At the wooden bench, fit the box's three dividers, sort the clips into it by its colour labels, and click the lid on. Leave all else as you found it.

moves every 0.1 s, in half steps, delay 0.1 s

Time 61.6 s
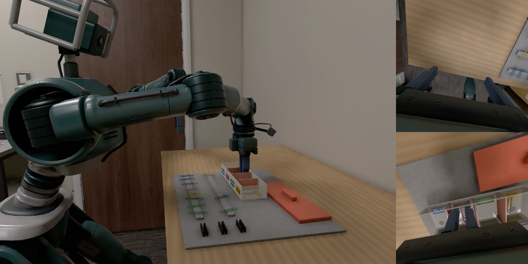C509 R532571452500600500514500401014e500505384 L476544517499600500515500401110e424510568

R452442528500508500508
R429466538500506500500e491466515
R416496543500506500500
R416516543500508500500
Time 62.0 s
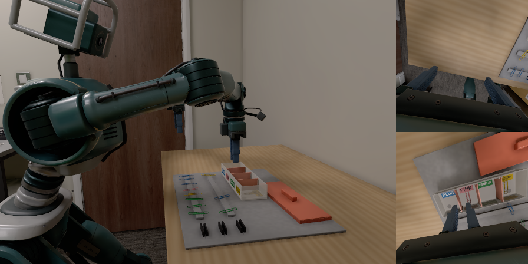C509 R523560457500600500510500400022e498497386 L476544517499600500515501401110e424510568

R435534535
R464548519
R485548507
R498532502
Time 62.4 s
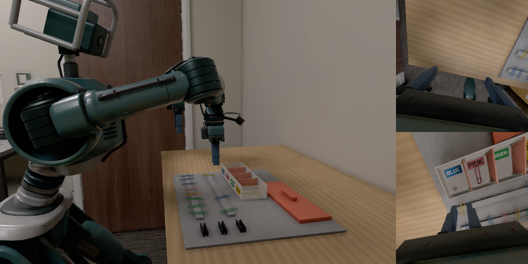C509 R509566464501600500506500400022e498498390 L476544517499600500515500401110e424510568

R500518500
R502510500
hold
hold
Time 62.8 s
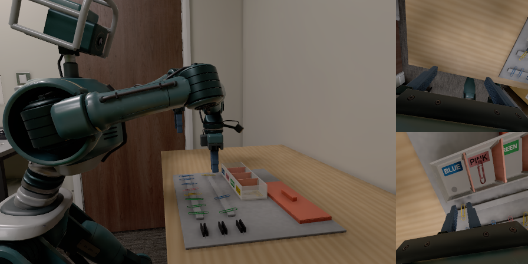C509 R509571464500600500506500400022e498501391 L476544517499600500515501401110e424510568

hold
R500512500
R500522498
R500524498
R500514498
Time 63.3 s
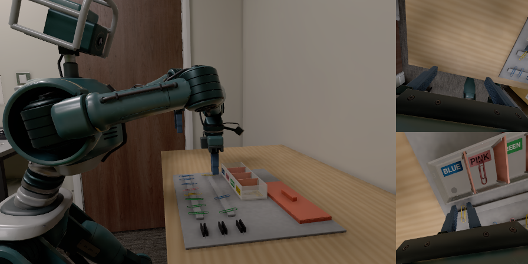C509 R509573464500600500506500400022e499502391 L476544517499600500515501401110e424510568

R500506500
hold
R500500500500500500486
hold
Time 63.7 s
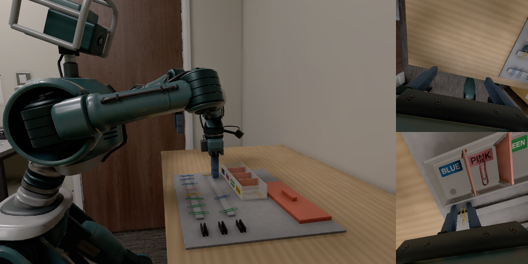C509 R509575464500600500506500400022e499503391 L476544517499600500515500401110e424510568

hold
hold
R500496500
R500476500
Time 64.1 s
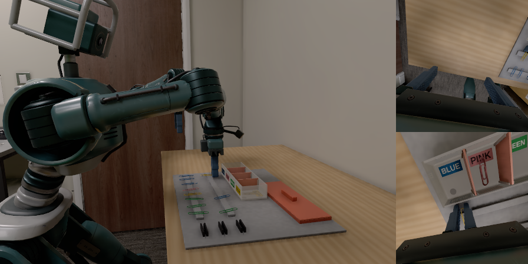C509 R509575464500600500506500400010e499503391 L476544517499600500515500401110e424510568

R502452498500498500500
R514434481500496500500
R527432460500496502500
R544452435500496502500
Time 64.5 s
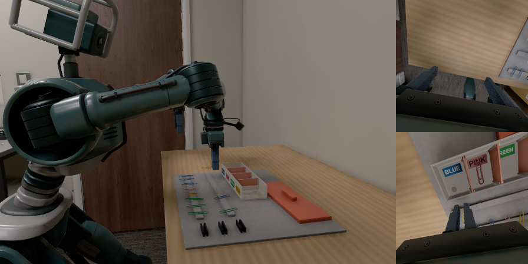C509 R510567462500600500507500400010e498499389 L476544517499600500515500401110e424510568

R553480420500496500500e500488434
R557496414500496500500
R559498413500496500500
R562500411498496500500
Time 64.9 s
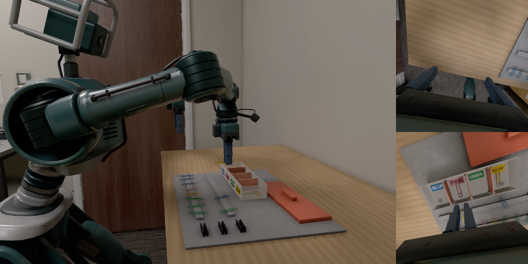C509 R520560447500600501510500401010e498496376 L476544517499600500515500401110e424510568

R559504413498496500500
R555518418498496500500
R548536428500496500500
R530554456
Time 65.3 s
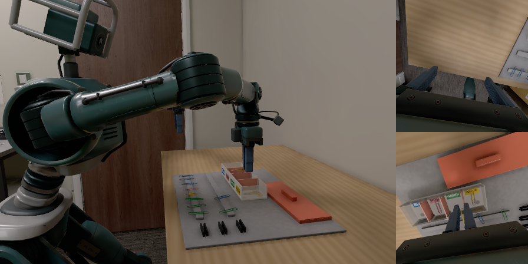C509 R532562429500600500513500401010e497499363 L476544517499600500515500401110e424510568

R511562483
R502548500
R500526502e502504504
hold
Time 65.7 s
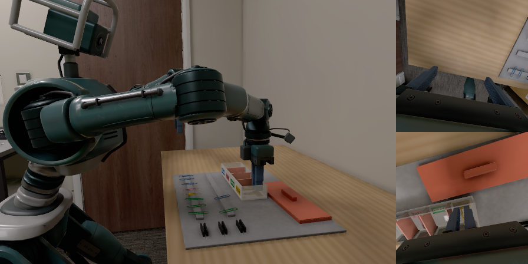C509 R536573424500600500514500401010e497505360 L476544517499600500515500401110e424510568

R500502502
hold
hold
R500500500500500500505
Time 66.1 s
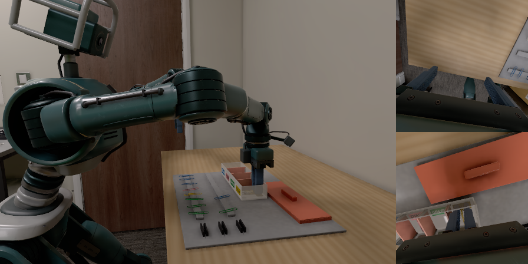C509 R536574424500600500514500401010e497505361 L476544517499600500515501401110e424510568

hold
R500496500
R498476500500498500500
R494454498500496500507
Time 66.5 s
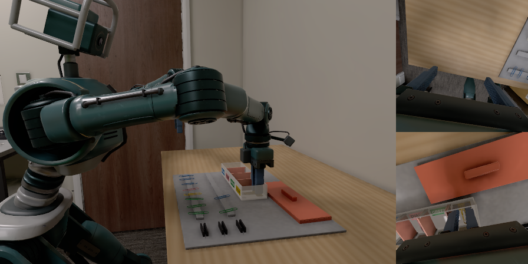C509 R536573424500600500514500401015e497504361 L476544517499600500515501401110e424510568

R472444494500492500500
R443446489500490500500
R419472481500490500500
R413500479500492502500
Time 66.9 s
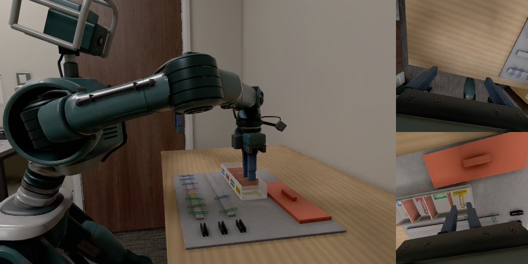C509 R528563422501600500520500402022e495499356 L476544517499600500515500401110e424510568

R433528484
R458542493500498502500e495508484
R480540496
R494524498
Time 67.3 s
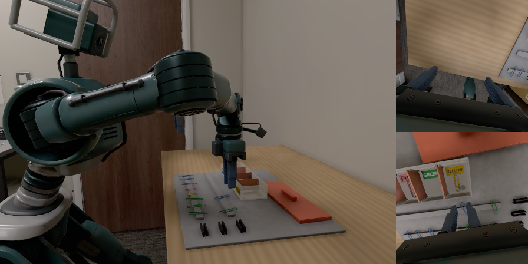C509 R516568419500600500523500403022e492500349 L476544517499600500515500401110e424510568

R498514500
R500508500
R500504500
hold
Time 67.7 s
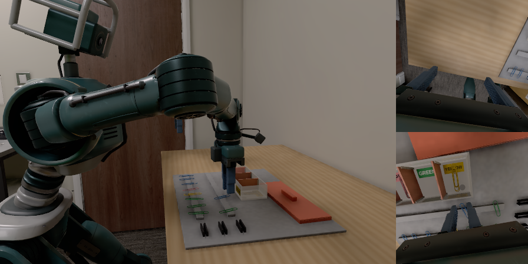C509 R515571419500600500523500403022e493501349 L476544517499600500515500401110e424510568

hold
R504512502498488500500
R506524502498478500500
R504524502500482500500
R500514500
